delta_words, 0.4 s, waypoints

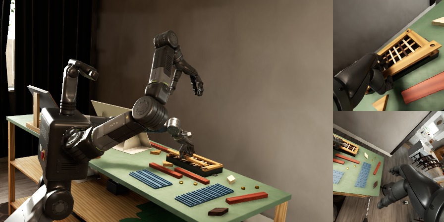R 87 210 1502, 0 100 0, 91 0 42, 96, tips 15 -12 123, 21 106 124, 4 106 125, -13 107 122, -28 104 102. L 159 654 2019, 0 100 0, -74 0 -67, 10, tips 17 -29 107, 18 -64 108, 7 -45 63, -10 -43 56, -22 -42 51. Base. Camera 1572, 1 19 98, 100 -7 0

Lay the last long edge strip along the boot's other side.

R right 0t500500500 L left 1 down 8 away 1 tipaway 1 ccw 1 close 10t500494497i501510495m500500500r500500500l500500500 B500500500
